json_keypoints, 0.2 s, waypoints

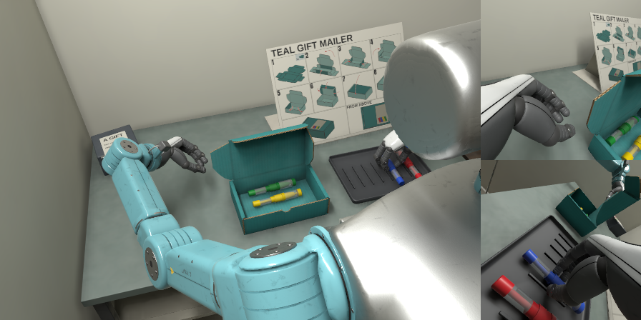R 524 -243 872, 6 4 -100, 5 100 4, 15, tips 15 32 124, 21 63 125, 4 62 125. L 606 257 964, -19 -68 -70, -97 24 2, 14, tips 15 -32 124, 21 -61 126, 4 -61 126. Base. Camera -176 325 1666, 73 -16 -67, -28 -96 -7
{"right": {"points": [517.0, -247.4, 992.2, 522.8, -260.5, 871.8, 524.4, -225.4, 873.2], "thumb": [15.1, 32.2, 124.1], "index": [20.8, 62.7, 124.6], "middle": [3.8, 62.0, 125.2]}, "left": {"points": [629.2, 339.3, 1048.1, 589.8, 261.3, 964.1, 623.1, 253.0, 963.3], "thumb": [15.3, -32.1, 124.1], "index": [21.0, -61.5, 125.6], "middle": [4.4, -61.4, 125.6]}, "base": [0.0, 0.0, 0.000]}

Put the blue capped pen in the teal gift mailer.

{"right": {"points": [518.7, -246.8, 1024.3, 522.5, -252.1, 904.0, 525.2, -231.9, 904.9], "thumb": [16.9, 49.8, 118.3], "index": [20.4, 54.0, 121.7], "middle": [4.1, 56.8, 123.2]}, "left": {"points": [629.1, 339.3, 1048.2, 589.7, 261.3, 964.2, 623.1, 252.9, 963.4], "thumb": [15.4, -32.0, 124.1], "index": [21.0, -61.6, 125.8], "middle": [4.4, -61.3, 125.6]}, "base": [-0.1, 0.0, 0.000]}
